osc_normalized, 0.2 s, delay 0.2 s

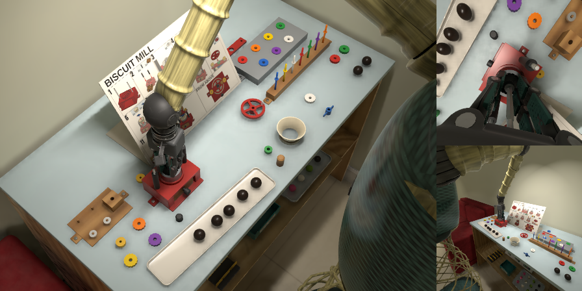R 677 33 904, 0 0 -100, 98 19 0, 25. Base. Camera 146 552 2062, 33 -46 -83, -81 -58 0

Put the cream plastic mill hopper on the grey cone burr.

[0.004, 0.000, 0.247, 0.000, 0.000, 0.000, 0.54, 0.000, 0.000, 0.000]
